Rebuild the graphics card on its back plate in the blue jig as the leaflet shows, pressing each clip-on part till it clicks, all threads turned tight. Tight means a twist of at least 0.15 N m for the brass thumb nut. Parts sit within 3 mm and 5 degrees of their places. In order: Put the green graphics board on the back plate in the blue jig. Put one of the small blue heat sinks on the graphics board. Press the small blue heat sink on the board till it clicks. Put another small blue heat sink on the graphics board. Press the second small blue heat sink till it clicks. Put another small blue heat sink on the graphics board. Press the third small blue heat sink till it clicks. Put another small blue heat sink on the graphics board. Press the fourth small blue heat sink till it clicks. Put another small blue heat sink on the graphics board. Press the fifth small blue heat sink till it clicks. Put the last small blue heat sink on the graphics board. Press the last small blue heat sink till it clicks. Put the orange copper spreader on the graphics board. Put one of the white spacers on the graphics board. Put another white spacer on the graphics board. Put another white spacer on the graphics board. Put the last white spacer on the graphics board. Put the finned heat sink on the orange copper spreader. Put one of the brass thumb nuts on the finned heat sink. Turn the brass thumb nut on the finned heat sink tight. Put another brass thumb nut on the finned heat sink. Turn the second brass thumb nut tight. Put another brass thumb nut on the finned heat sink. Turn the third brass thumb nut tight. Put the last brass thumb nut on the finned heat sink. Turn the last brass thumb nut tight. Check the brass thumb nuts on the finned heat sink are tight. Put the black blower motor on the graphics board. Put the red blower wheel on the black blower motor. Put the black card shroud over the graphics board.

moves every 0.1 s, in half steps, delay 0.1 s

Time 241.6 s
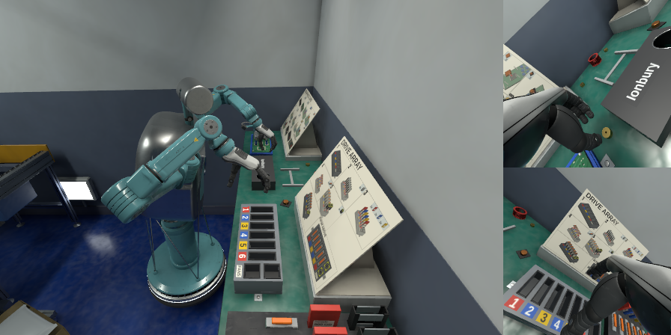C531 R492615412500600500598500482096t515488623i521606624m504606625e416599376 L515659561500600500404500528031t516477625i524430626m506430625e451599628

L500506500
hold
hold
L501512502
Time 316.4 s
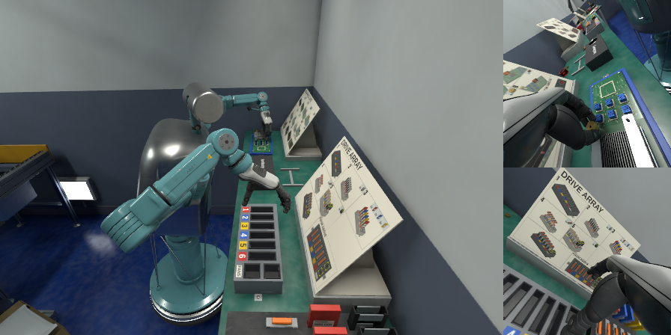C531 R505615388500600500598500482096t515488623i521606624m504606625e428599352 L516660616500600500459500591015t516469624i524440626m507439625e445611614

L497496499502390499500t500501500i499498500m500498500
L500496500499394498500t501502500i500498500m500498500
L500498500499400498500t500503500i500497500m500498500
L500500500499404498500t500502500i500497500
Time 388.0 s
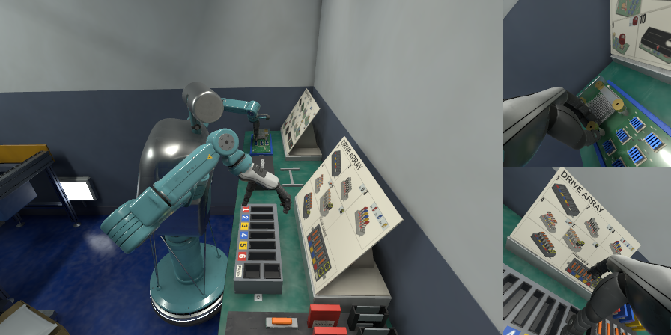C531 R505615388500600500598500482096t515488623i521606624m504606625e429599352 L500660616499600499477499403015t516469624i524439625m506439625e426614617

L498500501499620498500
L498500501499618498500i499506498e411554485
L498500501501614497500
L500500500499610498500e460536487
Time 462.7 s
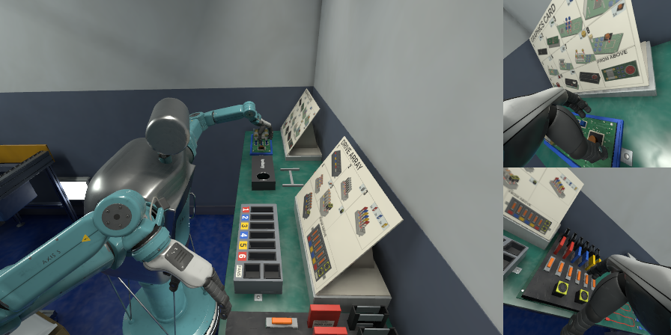C531 R470615320500600500593500463096t515488623i521606624m504606625e388599300 L515653578501600498431499428069t515496625i524413626m506413626e423618562

L561500392500492500500
L566502389501492502500
L570502392501492502500e600480475
L575500396500492500500e601478465
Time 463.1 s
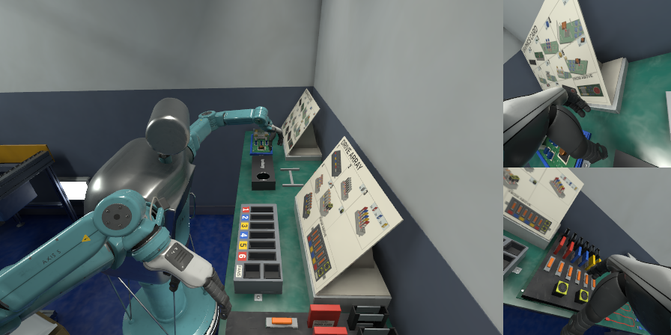C531 R470615320500600500593500463096t515488623i521606624m504606625e388599300 L528653555500600498435499424068t515495625i523412626m506412625e439616560

L579496401500492500500e605478455
L585502402500492500500e607480442
L588502405500492500500
L591500410500492500500
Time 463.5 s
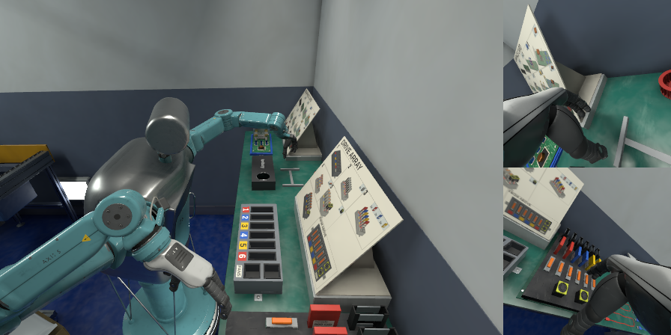C531 R470615320500600500593500463096t515488623i521606624m504606625e388598300 L545653535500600499440499420068t515495625i523412626m506412625e461611551

L595500415500492500500
L597500418502492499500
L593500423502492499500
L580500432502494499500
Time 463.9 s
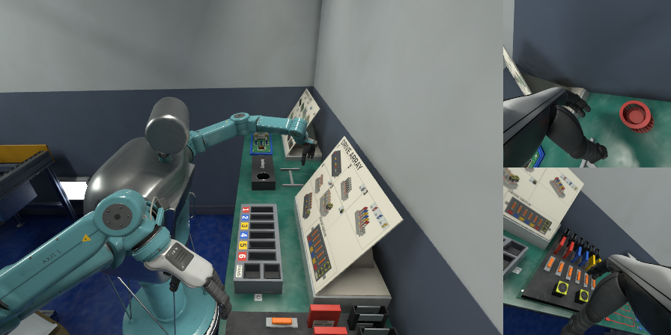C531 R470615320500600500593500463096t515488623i521606624m504606625e388598300 L567653515499600499445499416068t515495625i523412626m506412625e486610525

L565504446502496499500
L542514467501498497500
L521524484501498497500
L510518497
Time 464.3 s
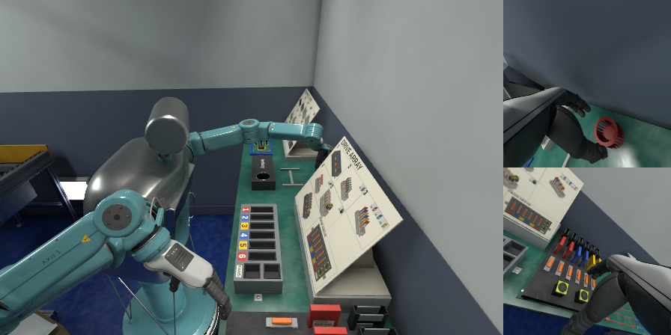C531 R470615320500600500593500463096t515488623i521606624m504606625e388598299 L576655507500600499448499415068t515495625i523412626m506412625e493611510

L504508498
hold
hold
hold
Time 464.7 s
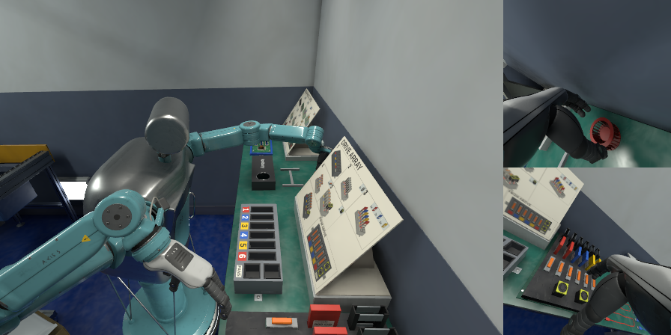C531 R470615320500600500593500463096t515488623i521606624m504606625e388598300 L577656506500600500448500415068t515495625i523412626m506412625e494612509

L499512503
L499526503
L499538503e501512506
L500542500
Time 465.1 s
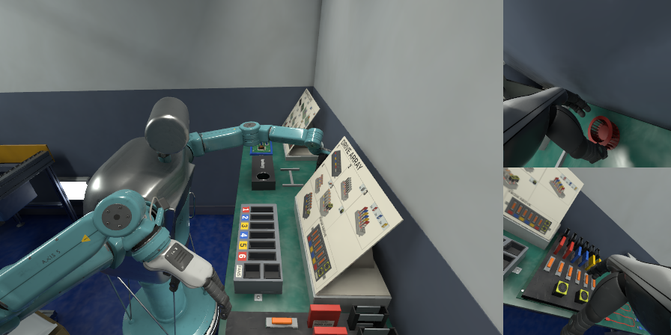C531 R470615320500600500593500463096t515488623i521606624m504606625e388598300 L576660507500600500448500415068t515495625i523412626m506412625e494613510

L500540500
L500532500
L501518502
hold
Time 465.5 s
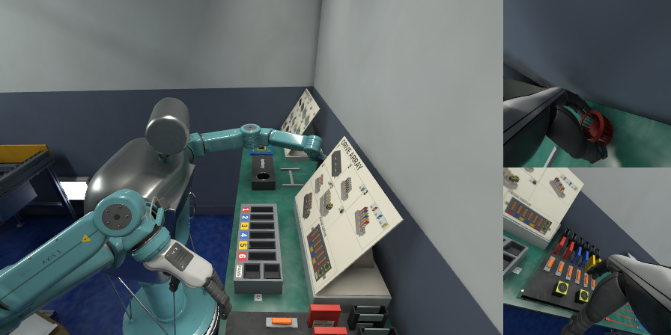C531 R470615320500600500593500463096t515488623i521606624m504606625e388599300 L576668507500600500448500415068t515495625i523412626m506412625e494617511

L500500500
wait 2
Lt500496500i500503500m501505500
hold
Lm500505500
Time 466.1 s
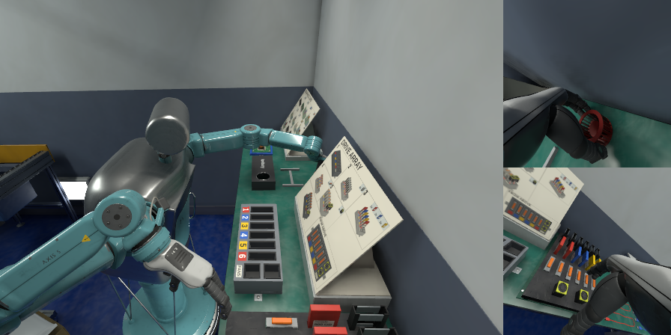C531 R470615320500600500593500463096t515488623i521606624m504606625e388599300 L576668507500600500448500415067t515494625i523412626m506413625e494617511

Lt500496500i500503500m500505500
Li500503500m500505500
Lt500496500m500505500
Lt500496500i500504500m500505500
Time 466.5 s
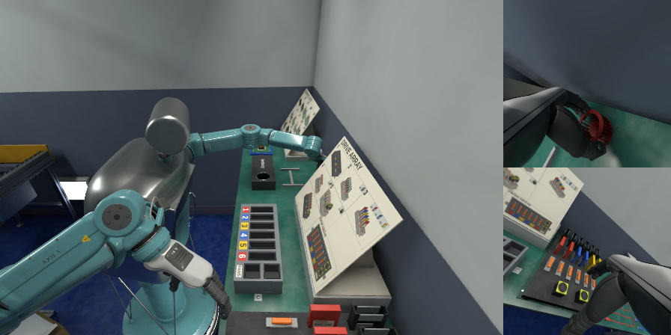C531 R470615320500600500593500463096t515488623i521606624m504606625e388599300 L576668507500600500448500415057t515490625i523416626m506420626e494617511

Lt500501500m500501500
Li500504500
Li500505500
Li500505500
Li500501500
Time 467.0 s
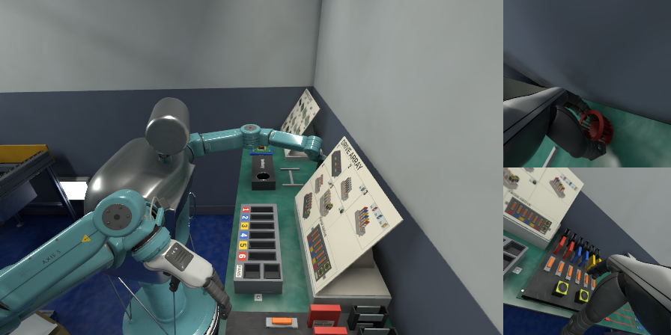C531 R470615320500600500593500463096t515488623i521606624m504606625e388599300 L576668507500600500448500415054t515490625i523422626m507421626e494617511

Lt501489499i500504499m500505499
Lt501478497i499508498m500510497
Lt502471495i499513497m499513496
hold
Lt502472495i499515498m500514497
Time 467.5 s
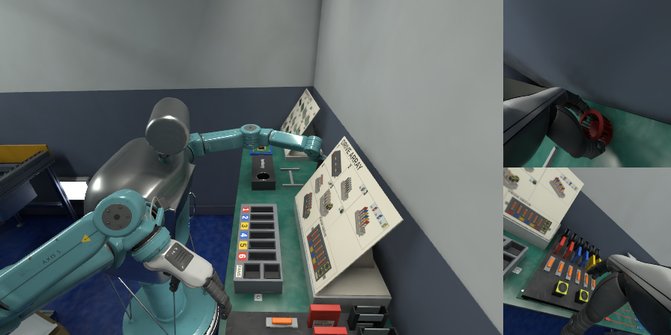C531 R470615320500600500593500463096t515488623i521606624m504606625e388599300 L576668507500600500448500415050t515488624i524422625m506423625e494617511

hold
L500492500
L500476500
L498454501
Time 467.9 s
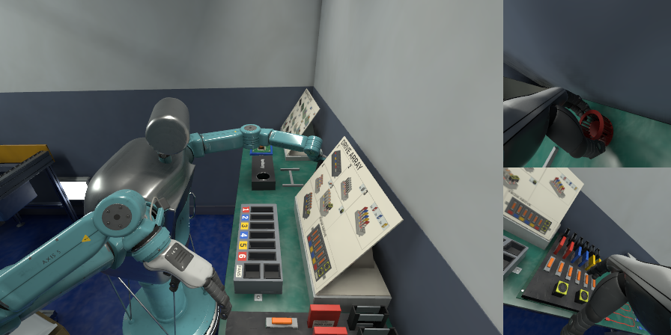C531 R470615320500600500593500463096t515488623i521606624m504606625e388599300 L576667507500600500448500415049t515488624i524423626m507424625e494616511

L496434502500502500500
L486432512501506502500
L466444529501512502500
L443466547500520500500e450478600
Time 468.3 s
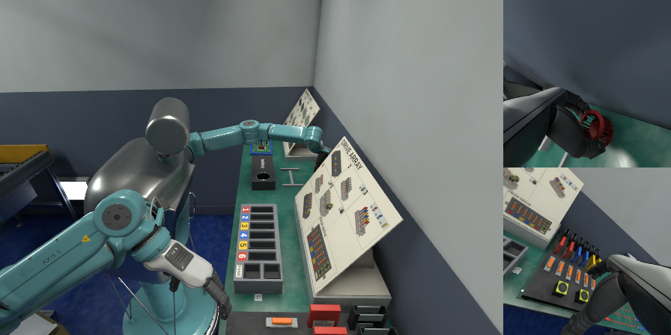C531 R470615320500600500593500463096t515488623i521606624m504606625e388599300 L575655508500600500446500416049t515488624i524423626m507424625e493611513

L427486560498526501500
L420498566498528501500
L416500568498530501500
L415500571498530501500
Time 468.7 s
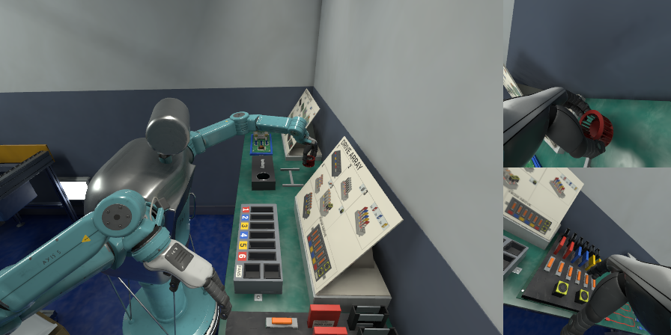C531 R470615320500600500593500463096t515488623i521606624m504606625e388599300 L562651519500600500433500426049t515488624i524423626m507424625e480609535

L416500573501530502500
L420502575501530502500
L423502578498532501500
L426502583498532501500
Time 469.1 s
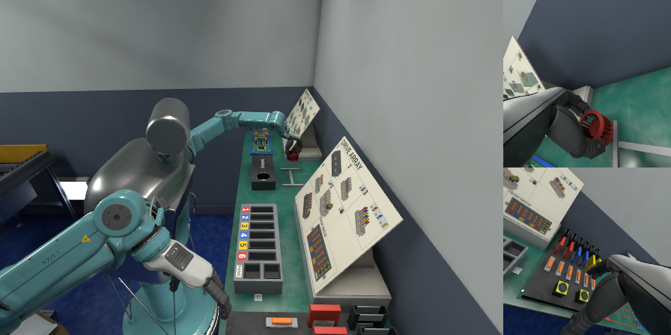C531 R470615320500600500593500463096t515488623i521606624m504606625e388599300 L544651534500600501418500442049t515488624i524423626m507424625e459612552

L429500584498530501500
L434500586500530500500
L438500589500530500500
L440500592501530502500
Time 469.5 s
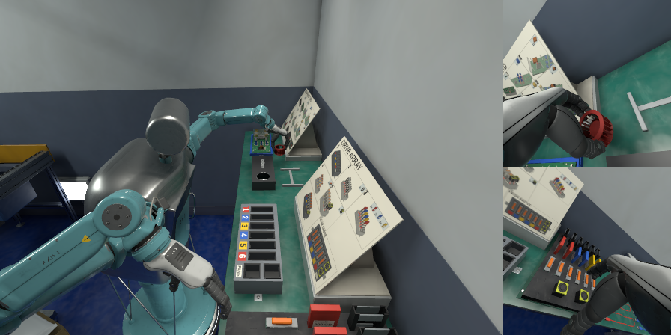C531 R470615320500600500593500463096t515488623i521606624m504606625e388599300 L528651554500600500406500465049t515488624i524423626m507424625e433617561

L442500593501530502500
L445500594500530500500
L446500596500530500500
L451500588500528500500e480508501
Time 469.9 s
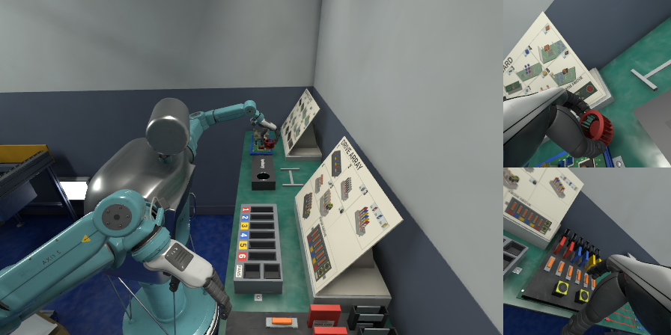C531 R470615320500600500593500463096t515488623i521606624m504606625e388599300 L516651574500600500401500486049t515488624i524423626m507424625e422618562

L456502577501524502500e494508501
L469510557501518502500e498504501
L482520534501512502500e498500501
L490522516e496502502
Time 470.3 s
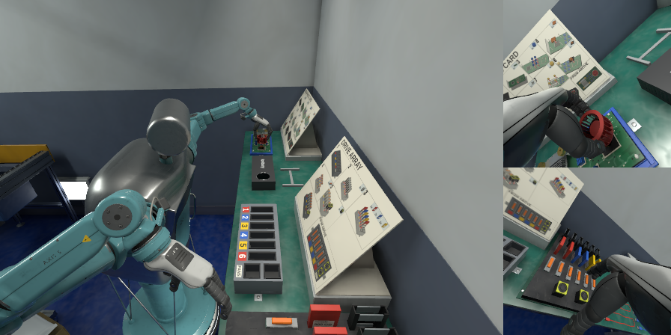C531 R470615320500600500593500463096t515488623i521606624m504606625e388599300 L509652587500600499400500500049t515488624i524423626m507424625e421619562

L498514505e497504499
hold
hold
hold
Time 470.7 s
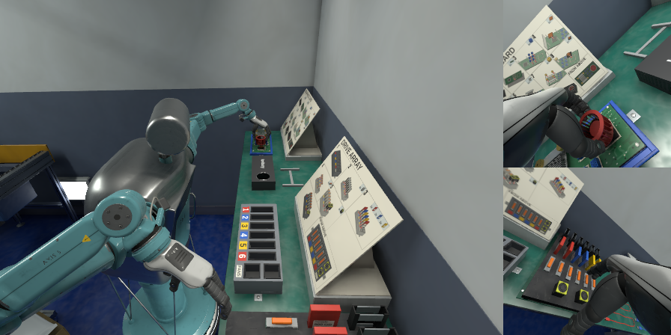C531 R470615320500600500593500463096t515488623i521606624m504606625e388599300 L507655589499600500400499502049t515488624i524423626m507424625e421619562

hold
L502512499502502499500t503472494m499513496
L501524497504502498500
L502530499504500495500
L502530499504500495500
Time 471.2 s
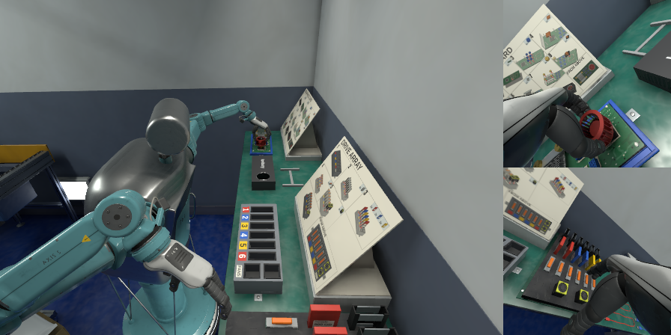C531 R470615320500600500593500463096t515488623i521606624m504606625e388599300 L508657589500600501400500503049t516488624i524423626m506424625e420619562

L502526499504500498500
L502518499
L500516500
L500516500
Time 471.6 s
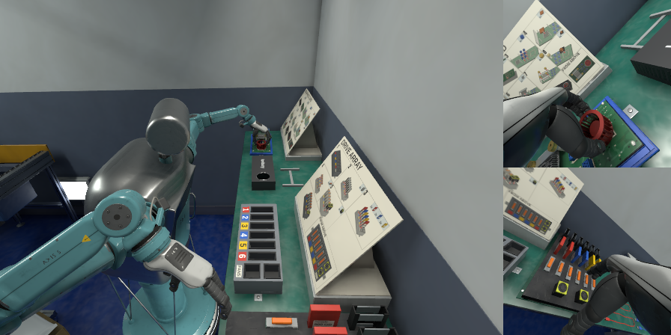C531 R470615320500600500593500463096t515488623i521606624m504606625e388599300 L508662589502600504400501503049t516488624i524423626m506424625e418620562

L500522500
L500528500
hold
hold
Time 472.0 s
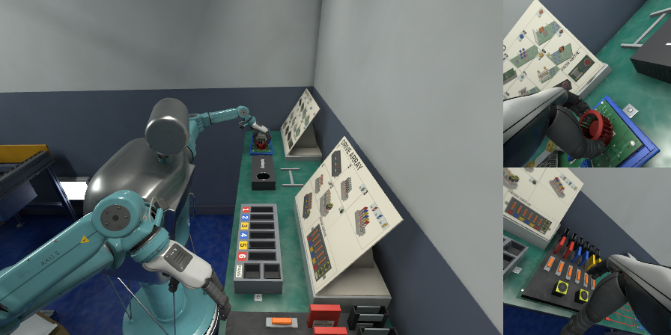C531 R470615320500600500593500463096t515488623i521606624m504606625e388599300 L508663589503600504400503503049t515488624i524424625m506425625e418620562

L498524501
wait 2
L498516501
L498510501
L498504501
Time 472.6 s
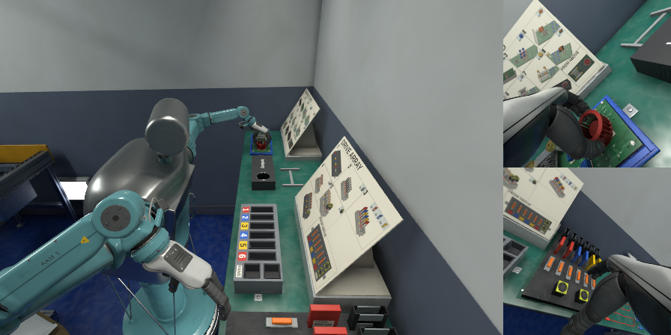C531 R470615320500600500593500463096t515488623i521606624m504606625e388599300 L508663589502600504400502503049t515488624i524424625m506425625e418620562

L497500499t502472495
L499496498
L499496498
L500496500
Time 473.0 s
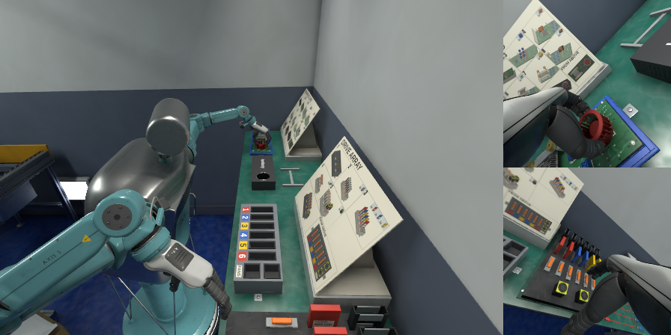C531 R470615320500600500593500463096t515488623i521606624m504606625e388599300 L508663589501600504400501503049t515488624i524423626m506425625e418620562

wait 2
L499498498t501479497i499510498m500510497
L499500498t500493500i500504500m500503500
Lt500501500i500499500m500499500
L500496500t500501500i500499500m500499500
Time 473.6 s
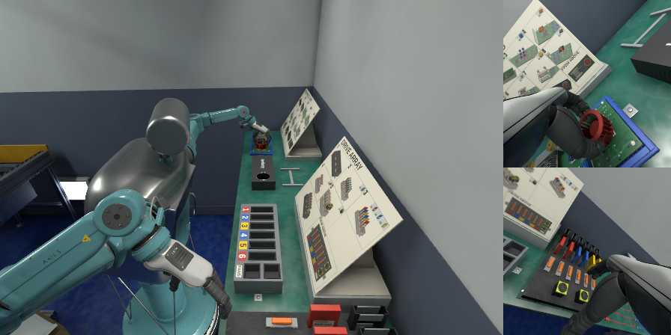C531 R470615320500600500593500463096t515488623i521606624m504606625e388599300 L508663589502600504400502503051t515489624i524423626m506424625e418620562

L500480500t500502500i500498500m500498500
L500464500t500502500i500498500m500498500
L500456500t500505500i500493500m500493500
L500458500t500508500i500489500m500489500
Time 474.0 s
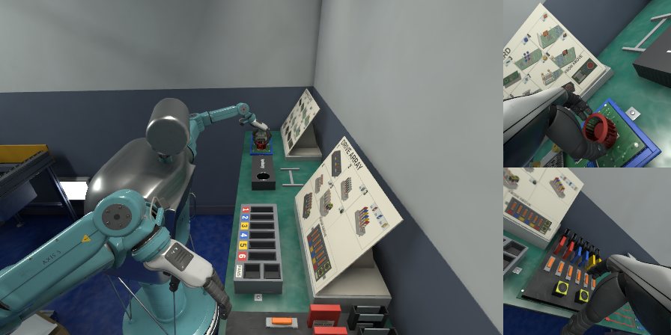C531 R470615320500600500593500463096t515488623i521606624m504606625e388599300 L508658589502600504400502503056t515491624i524420626m506421626e419619562

L500474500t500505500i500491500
L500490500t500502500
hold
hold
Lt500501500i500498499m500499500
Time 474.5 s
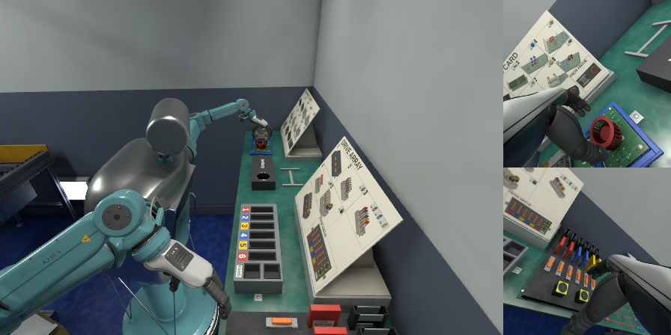C531 R470615320500600500593500463096t515488623i521606624m504606625e388599300 L508653589502600504400502503071t515497624i524410626m506411625e420619562

Lt500510500i499487497m500492499
Lt498524495i498473490m500478494
Lt499532488i497467485m499468488
Lt501530483i497475487m498470487
Lt501519486i499483489m498481490
